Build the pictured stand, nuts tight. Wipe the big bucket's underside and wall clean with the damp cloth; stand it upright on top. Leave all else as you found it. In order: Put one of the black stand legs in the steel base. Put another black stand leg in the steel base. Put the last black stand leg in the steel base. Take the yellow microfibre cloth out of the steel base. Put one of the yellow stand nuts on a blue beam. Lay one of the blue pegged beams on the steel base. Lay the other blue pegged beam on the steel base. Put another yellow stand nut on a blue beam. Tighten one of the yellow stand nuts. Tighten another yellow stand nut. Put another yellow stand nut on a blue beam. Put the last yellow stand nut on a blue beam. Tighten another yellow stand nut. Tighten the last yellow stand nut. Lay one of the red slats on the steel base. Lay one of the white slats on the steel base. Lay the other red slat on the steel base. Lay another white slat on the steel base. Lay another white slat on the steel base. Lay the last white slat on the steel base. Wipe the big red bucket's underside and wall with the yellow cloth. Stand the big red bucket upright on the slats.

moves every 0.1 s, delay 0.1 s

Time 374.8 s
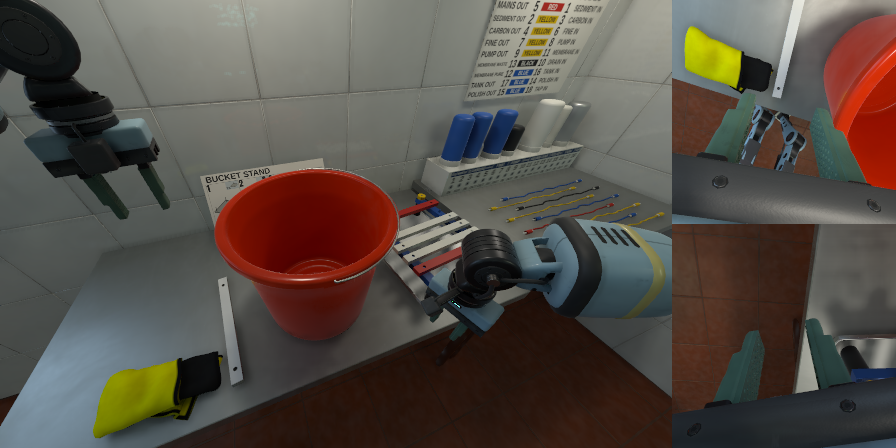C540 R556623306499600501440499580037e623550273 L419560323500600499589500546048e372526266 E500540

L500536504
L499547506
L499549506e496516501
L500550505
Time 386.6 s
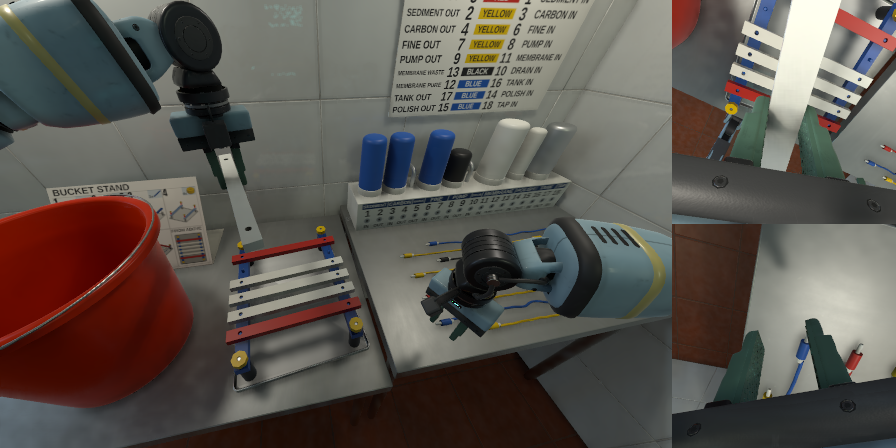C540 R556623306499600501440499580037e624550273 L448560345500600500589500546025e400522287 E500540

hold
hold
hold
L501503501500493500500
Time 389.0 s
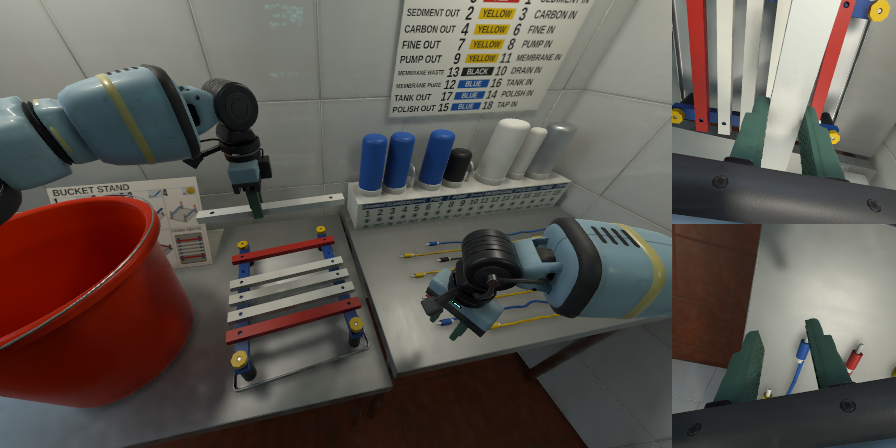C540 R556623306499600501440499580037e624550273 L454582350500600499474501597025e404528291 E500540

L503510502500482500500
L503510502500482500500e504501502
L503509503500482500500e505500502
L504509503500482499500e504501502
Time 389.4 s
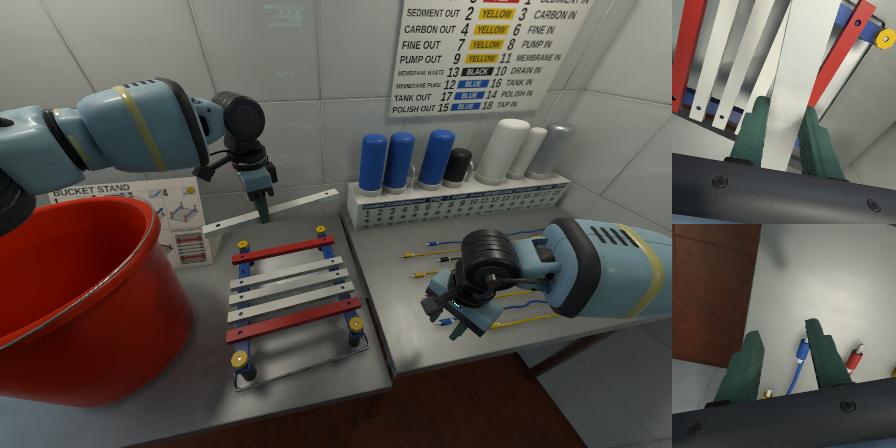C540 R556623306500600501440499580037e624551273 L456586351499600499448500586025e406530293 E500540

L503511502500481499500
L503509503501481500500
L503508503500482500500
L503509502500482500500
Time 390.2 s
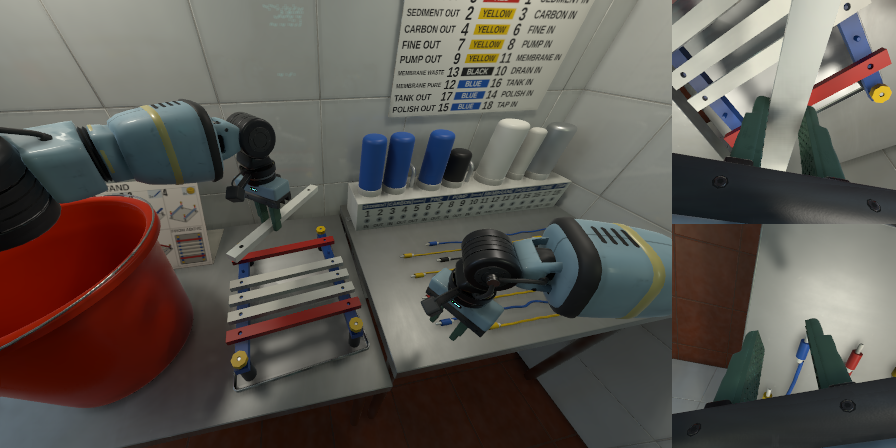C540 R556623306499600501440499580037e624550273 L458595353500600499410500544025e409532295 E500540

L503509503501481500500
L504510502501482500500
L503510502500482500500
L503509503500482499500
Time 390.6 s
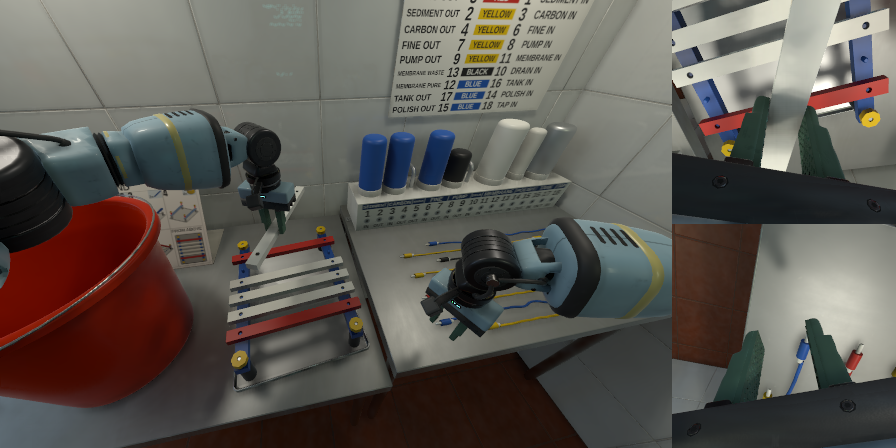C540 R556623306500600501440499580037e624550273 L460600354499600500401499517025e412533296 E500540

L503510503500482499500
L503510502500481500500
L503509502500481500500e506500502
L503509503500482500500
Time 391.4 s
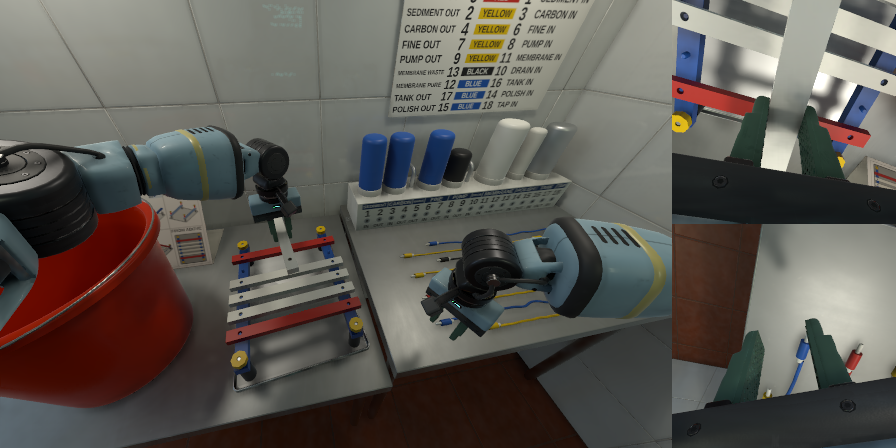C540 R556623306499600501440499580037e624550273 L462608357500600499407500464025e416537297 E500540

L503509503501482500500
L503509503500482500500
L503509502500483500500e508502503
L502506501500489500500
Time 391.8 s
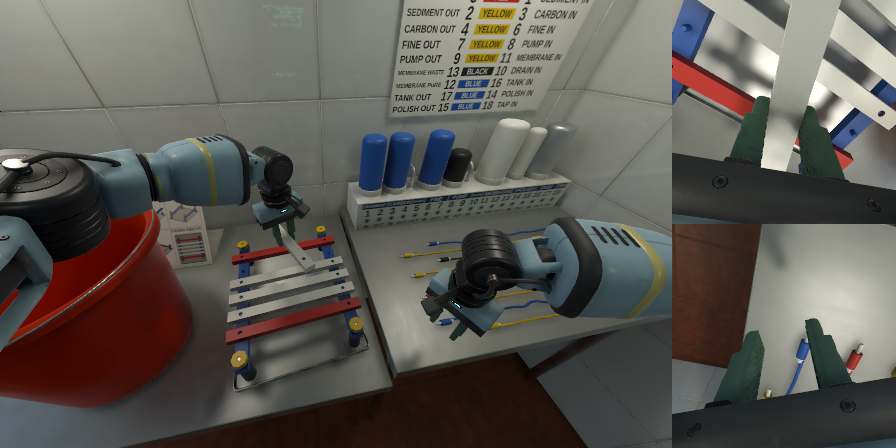C540 R556623306499600501440499580037e624550273 L463612358500600499421500439025e418539298 E500540

hold
hold
hold
L502504501500492500500
L503508502500484501500
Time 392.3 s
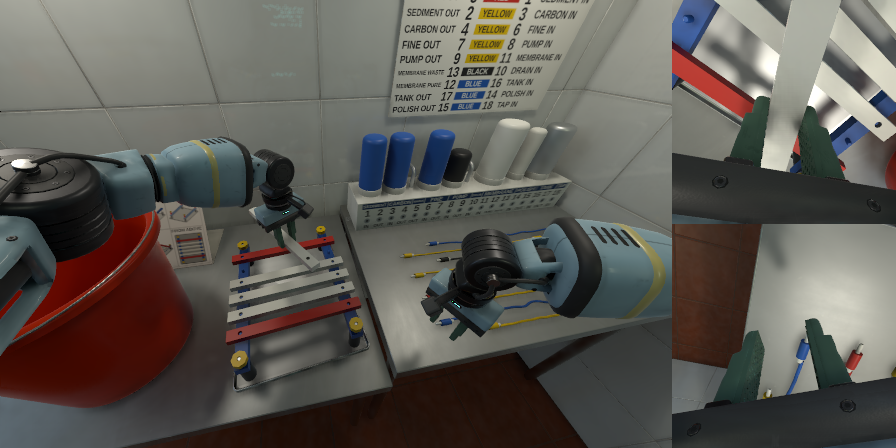C540 R556623306499600501440499580037e624550273 L464614358500600499427500432025e419540299 E500540

L503510503500482501500
L503509503500482500500
L503510502500482500500
L503510502501482500500
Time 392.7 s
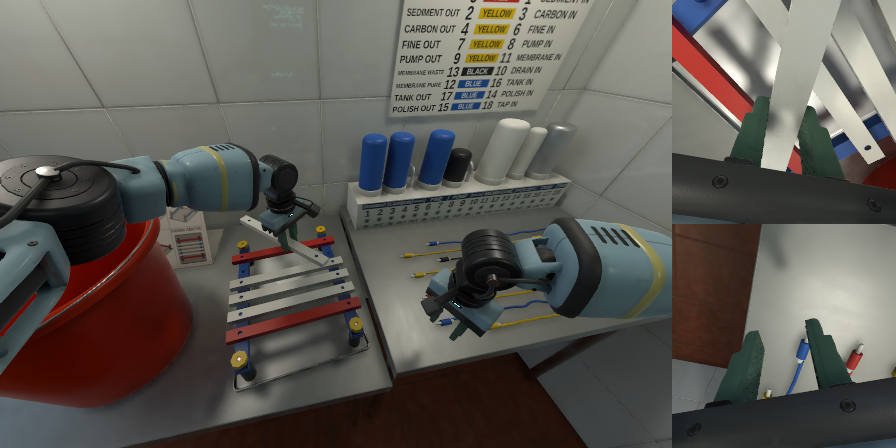C540 R556623306499600501440499580037e624550273 L465618359500600499447499415025e422542299 E500540

L503509503501481500500e507503502
L503509503500481500500e509503502
L504510503500482500500e508505501
L503510502500482500500e506506501
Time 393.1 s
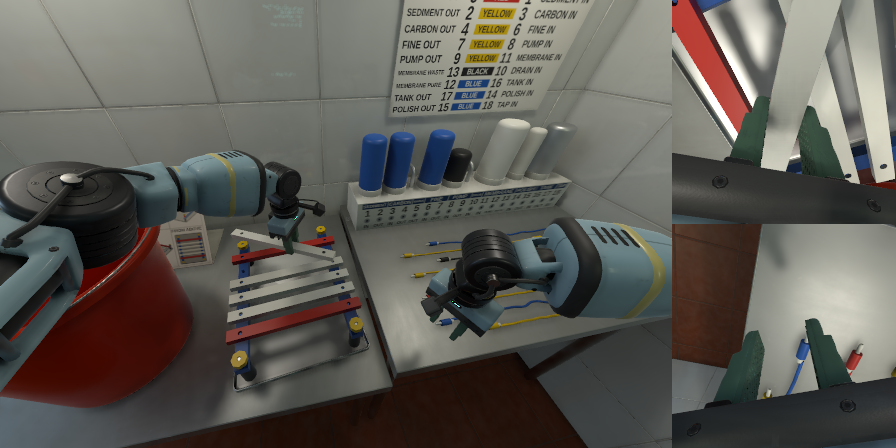C540 R556623306499600501440499580037e624550273 L467622360500600499474499403025e425544300 E500540

L503509502500482500500e507506501
L503509503500482500500e508506501
L503510503500482500500
L503511502500482501500
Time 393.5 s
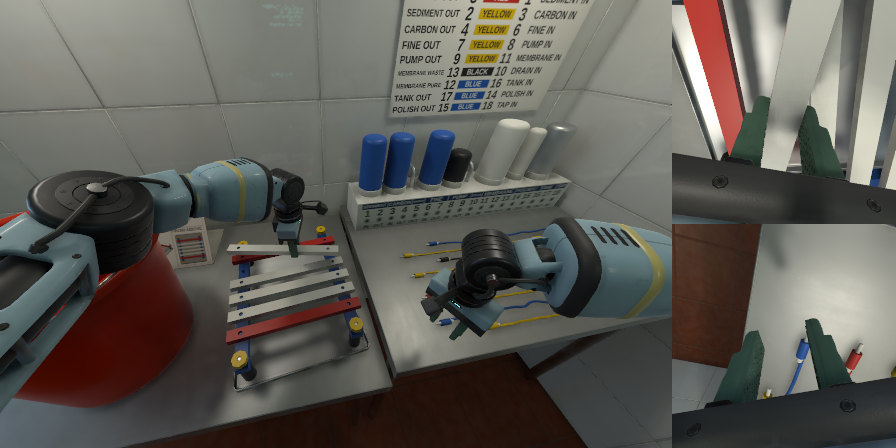C540 R556623306499600501440499580037e624550273 L468627362500600499502499400025e428547301 E500540

L503508502500484501500
L502506502500487500500
L501504501500492500500
hold
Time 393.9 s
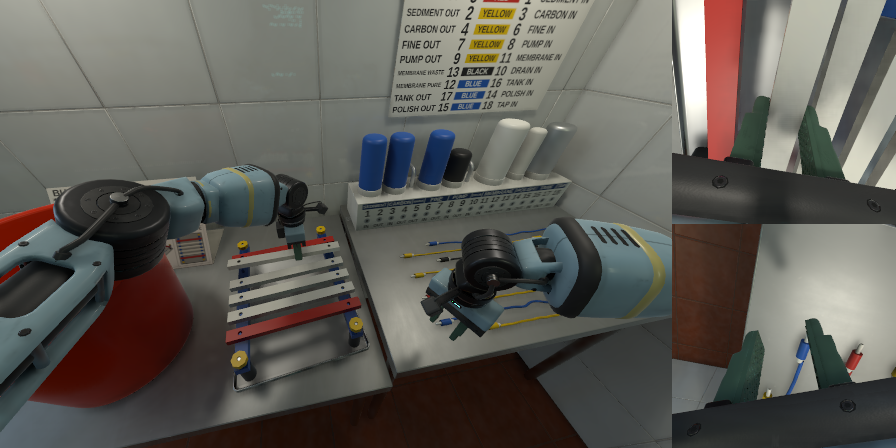C540 R556623306499600501440499580037e623550273 L469631362500600499526499403025e431550301 E500540

hold
L499505502
L498510504
L499513503
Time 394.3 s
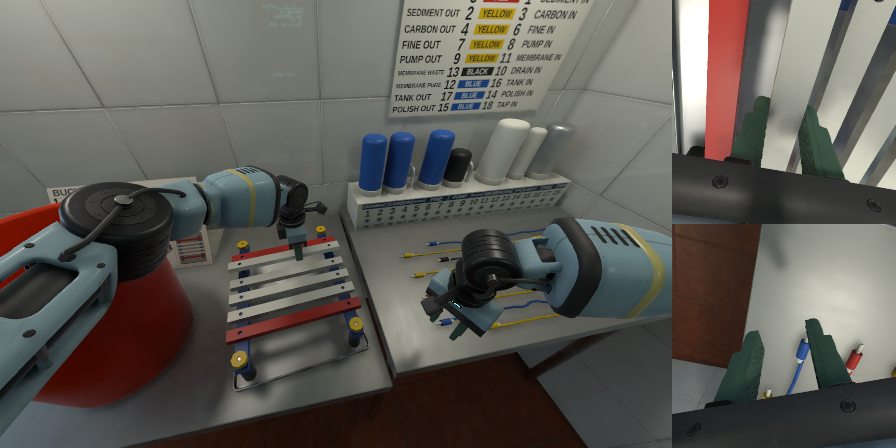C540 R556623306499600501440499580037e624550273 L469632363500600499529499404025e432552301 E500540

L500513501501500500500
L500508500
hold
hold
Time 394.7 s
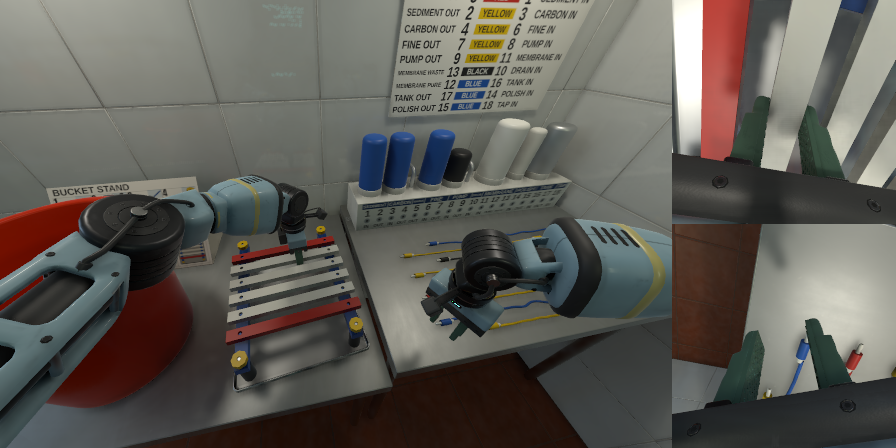C540 R556623306499600501440499580037e624550273 L469637364500600500528500404025e433555301 E500540

hold
R500481500 L500502500
R500462500 L500504500
R500452500
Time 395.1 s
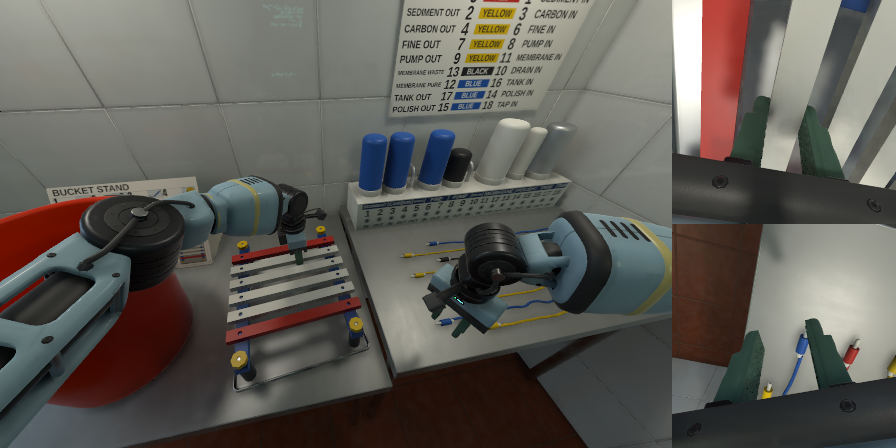C540 R556617306499600501440499580037e624549273 L469638364500600500529500404025e433556301 E500540

R500449499 L500501499500500500511
R500448500e500475496
R500447500
R500447500
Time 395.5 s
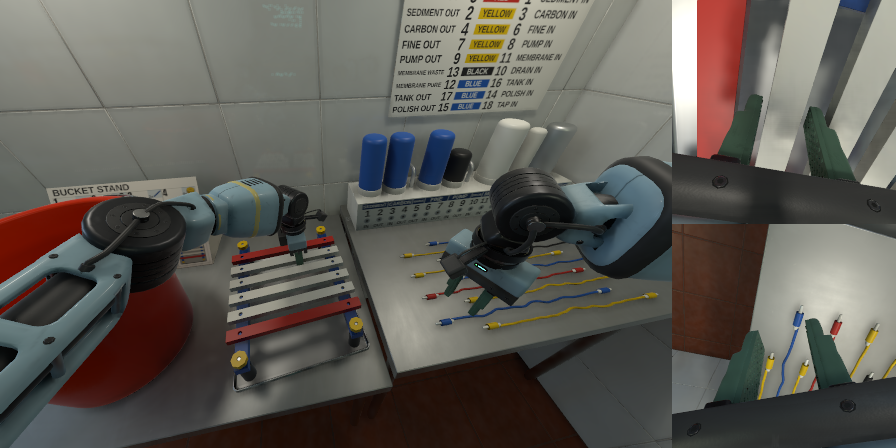C540 R556595306499600501440499580037e625540271 L469638363500600499528500404036e434556301 E500540

R500447500
R500447500
R500450500500500499500e493475498 L500497500500501500500
R500457500 L499483499500503500500
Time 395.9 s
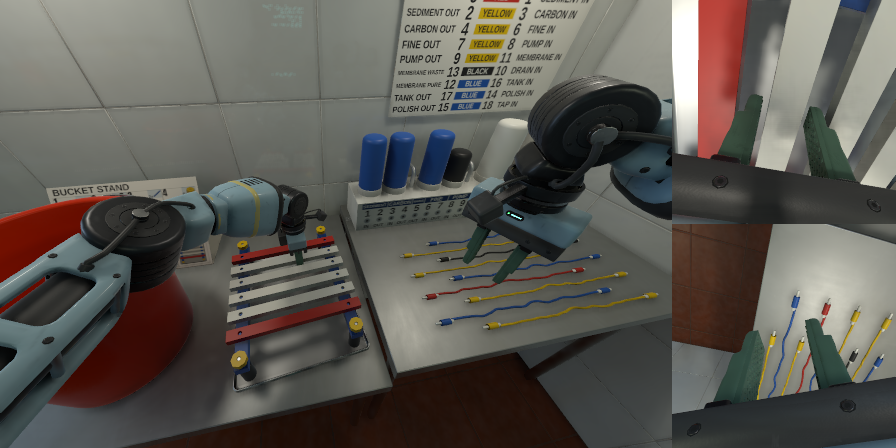C540 R556574306499600501440499580037e624530269 L469638363500600500529500404036e433556301 E500540

R500466500 L497468497500506500540e488474500
R500481500 L494465494500511500540e484470499
L492469491500516500540
L490470491500518500528
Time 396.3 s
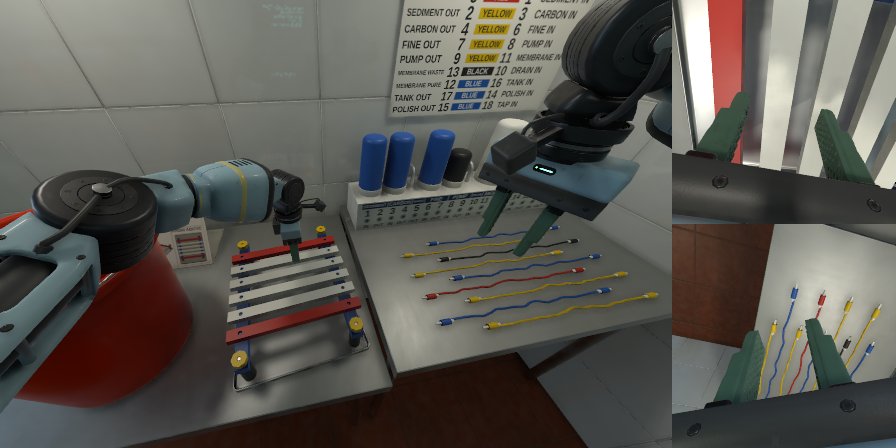C540 R556559306500600501440499580037e621523269 L467625362500600500516500401063e429547301 E500540

L490471491499518500500
L491471491499518500500
L491471490500518500500
L491471490500518500500e483480492
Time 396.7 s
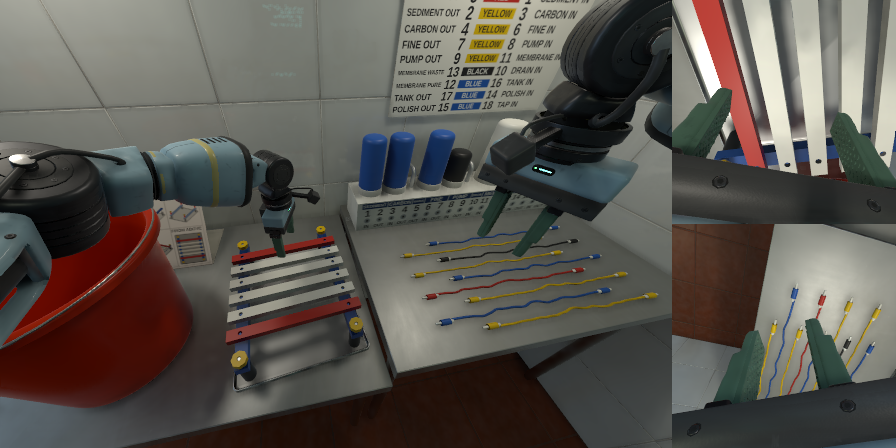C540 R556559306500600501440499580037e621523269 L463612357500600500488500401084e420538298 E500540

L491471490499517500500e486481492
L491471491499518500500e488483493
L491471491500518500500
L491471490500518500500
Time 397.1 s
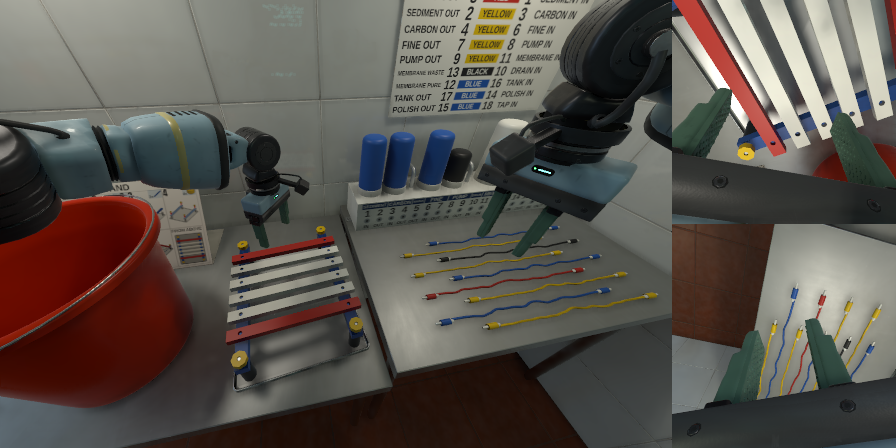C540 R556559306500600501440499580037e621523269 L459599353500600500461500408084e413530295 E500540

L490471490500517501500
L491472490499517501500
L491471491499518500500
L491471491500518500500
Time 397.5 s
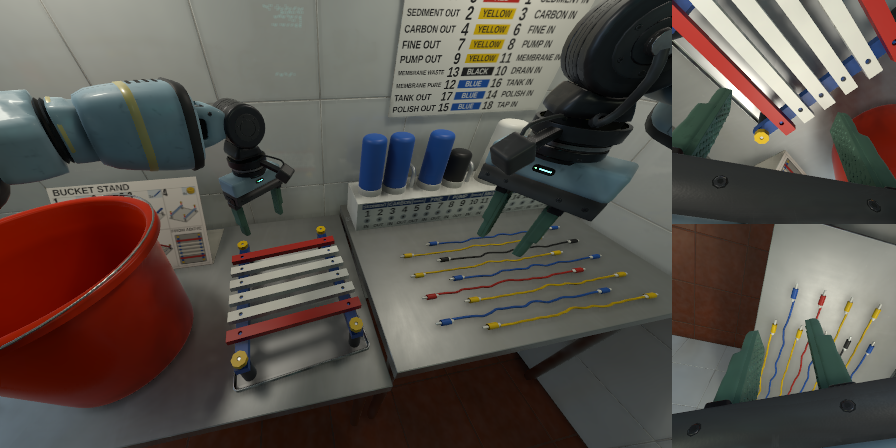C540 R556559306500600501440499580037e621523269 L455587349499600499438499422084e407524291 E500540

L491471490500517500500e491485490
L491471490500517500500
L491471491499518500500
L491471491499518500500
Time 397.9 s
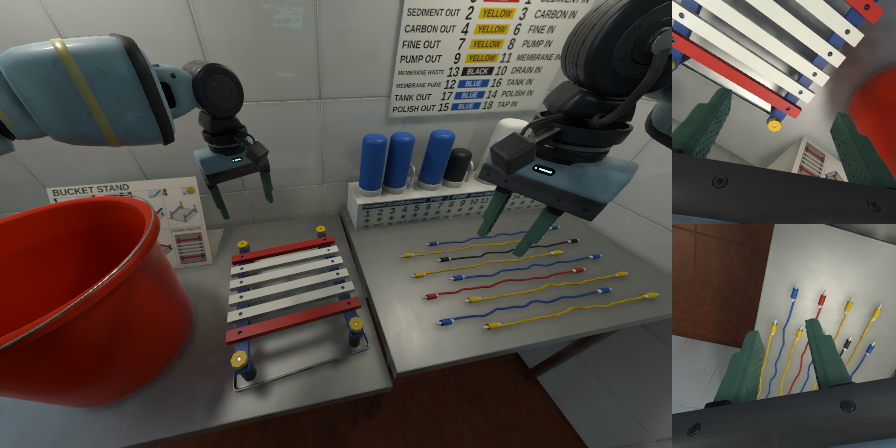C540 R556559306500600501440499580037e621523269 L451573345500600500419500442084e402518286 E500540

L491472491500517500500
L492476491500515500500
L494479493500513500500
L496489496
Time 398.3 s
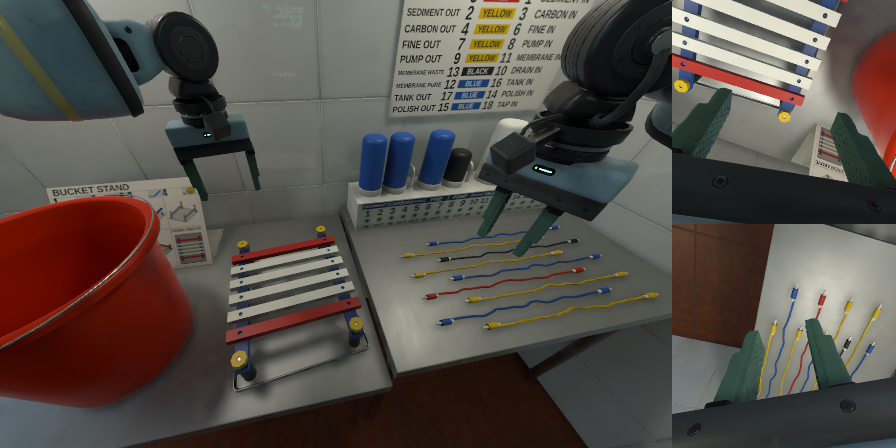C540 R556559306500600501440499580037e621523269 L447562341500600500407500464084e398515283 E500540

hold
L500500500499500501500
hold
L500500500500500500500
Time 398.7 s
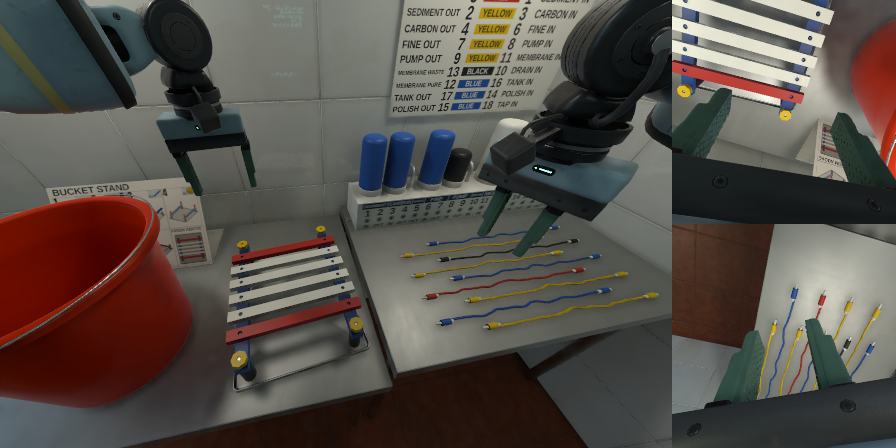C540 R556559306500600501440499580037e621523269 L446560340499600499406499467084e398514282 E500540

hold
B500502501
B500504503
B500507505
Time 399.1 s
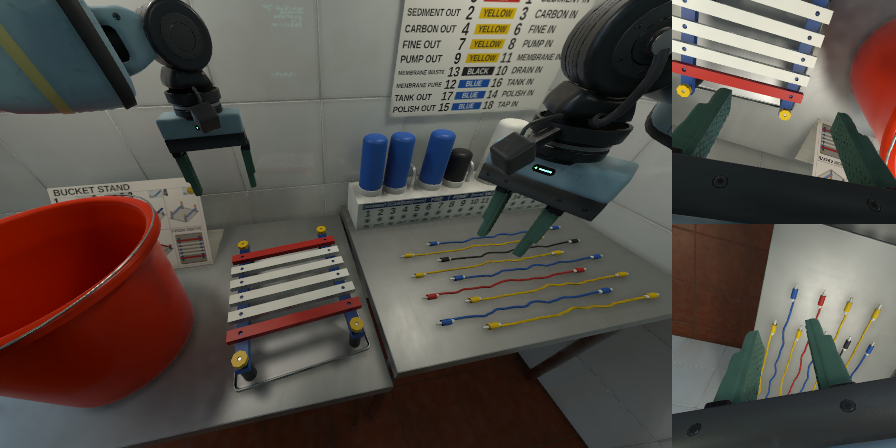C540 R556559306500600501440499580037e621523269 L446560340499600499406499467084e397514282 E500540

B500510506
B500513508
B500515510
B500518512
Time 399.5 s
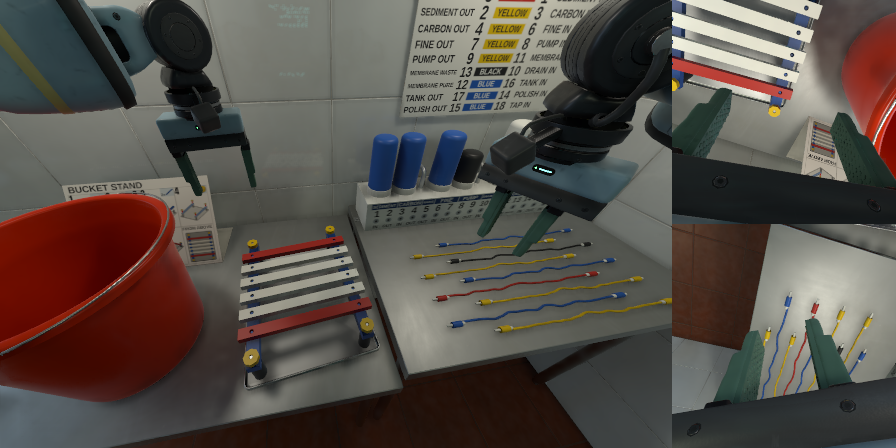C540 R556559306500600501440499580037e622523268 L446560340499600499406499467084e399514283 E500540

B500521514
B500523516
B500525517
B500527518
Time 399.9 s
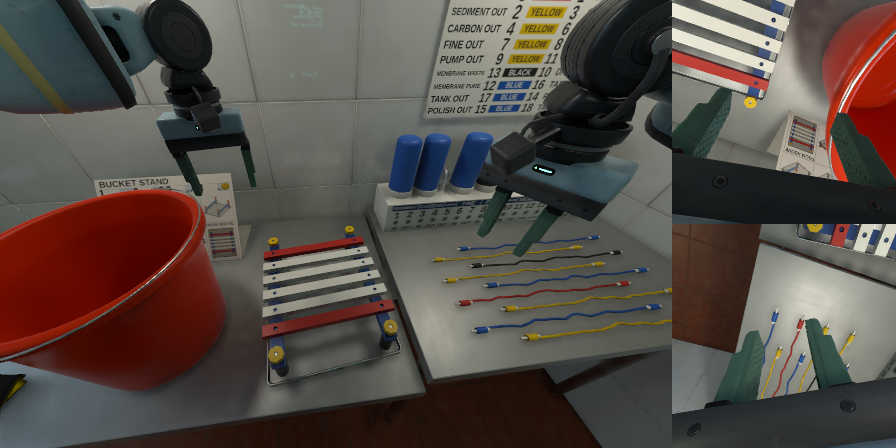C540 R556559306500600501440499580037e623523268 L446560340499600499406499467084e399514283 E500540

B500529519
B499531521
B499533522
B500534523
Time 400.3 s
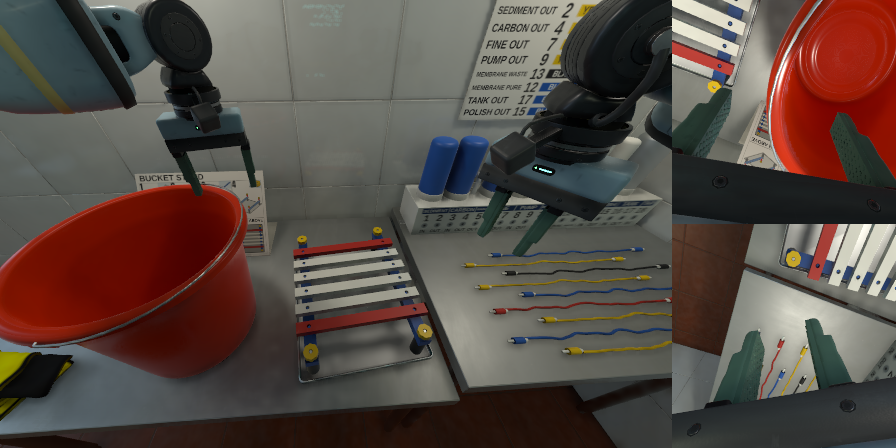C540 R556559306500600501440499580037e623523268 L446560340499600499406499467084e400514283 E500540

B500536524
B499537524
L500500500 B499538525
B500538525
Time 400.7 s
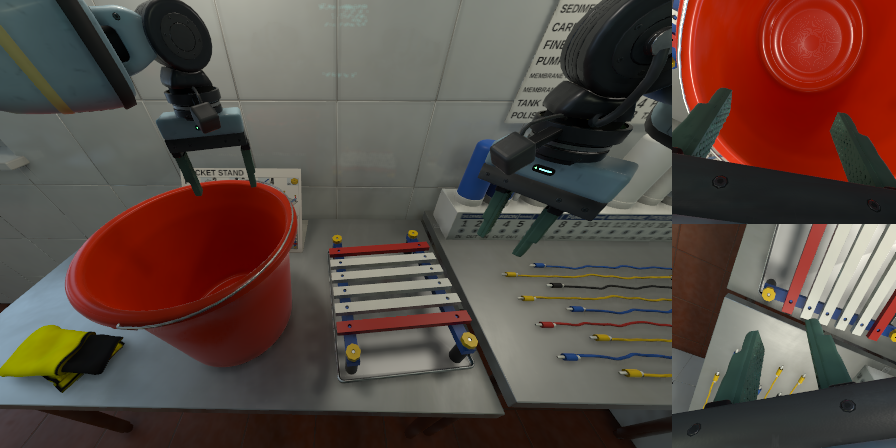C540 R556559306500600501440499580037e624523268 L446560340499600499406499467084e400514283 E500540

B500538526
B499539526
B499539526
B499539526
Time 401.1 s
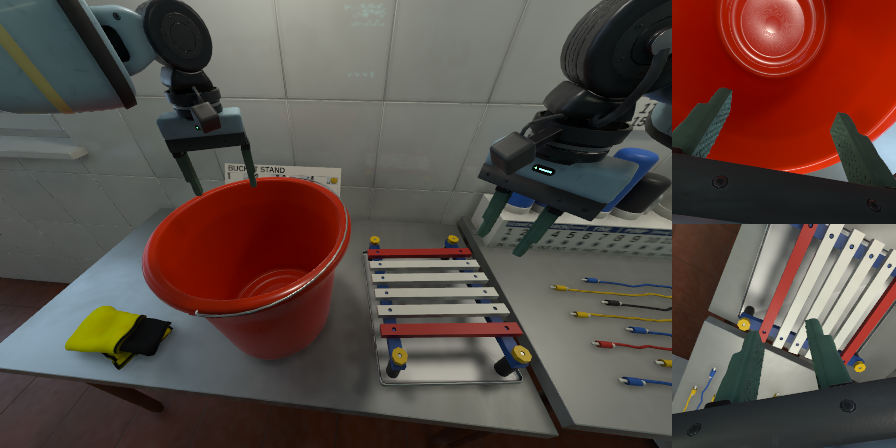C540 R556559306500600501440499580037e621523269 L446560340499600499406499467084e397514282 E500540

B499539526
B500538525
B500537525
B499536524
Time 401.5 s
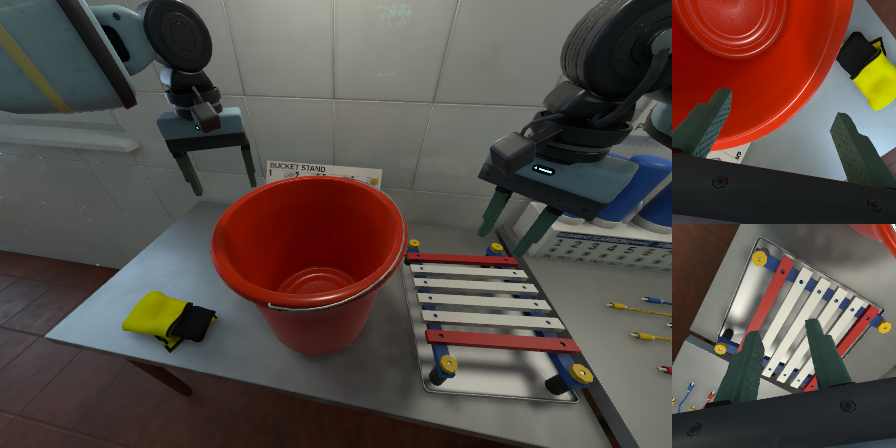C540 R556559306500600501440499580037e624523268 L446560340499600499406499467084e400514283 E500540

B499535523
B500534523
B500532522
B500530520
